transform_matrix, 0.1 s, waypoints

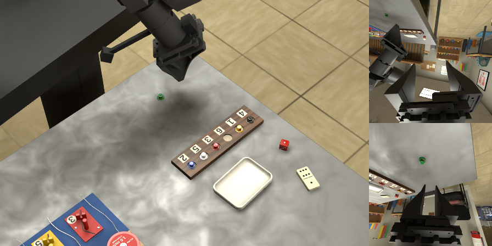R 375 9 50, 36 35 -86, -69 73 0, 24. L 295 206 169, 86 -33 -39, 26 94 -22, 75. Camera 956 -634 952, -42 47 -78, 76 65 -1
right matrix: -0.629 -0.687 0.363 0.375 -0.593 0.726 0.347 0.009 -0.502 0.003 -0.865 0.050; gripper: 0.024
left matrix: -0.440 0.262 0.859 0.295 -0.082 0.941 -0.329 0.206 -0.894 -0.215 -0.392 0.169; gripper: 0.075

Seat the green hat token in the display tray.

right matrix: -0.643 -0.666 0.379 0.367 -0.573 0.746 0.339 -0.018 -0.508 0.001 -0.861 0.047
left matrix: -0.440 0.262 0.859 0.295 -0.082 0.941 -0.329 0.206 -0.894 -0.216 -0.392 0.169
